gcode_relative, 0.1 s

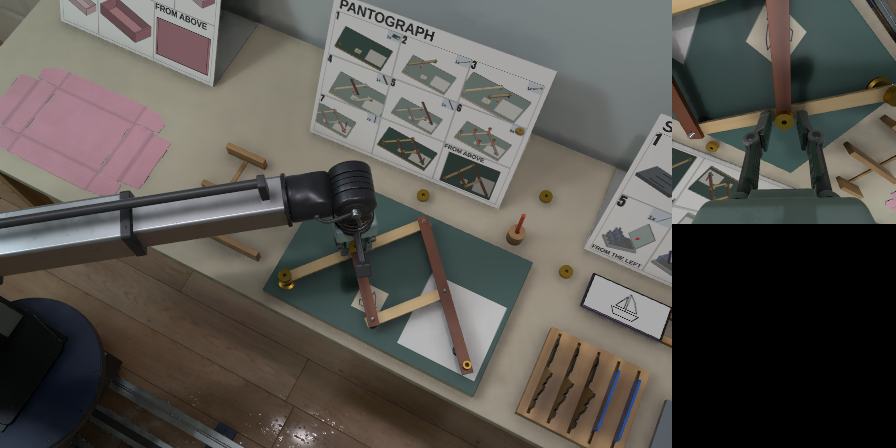R 757 525 70, 0 0 -100, -77 -64 0, 33. Base. Camera 997 123 1239, -23 33 -92, 88 47 -5

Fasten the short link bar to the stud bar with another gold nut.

G91 G1 X0.1 Y0.1 Z-0.5 A0.0 B0.0 C11.9 S32.8
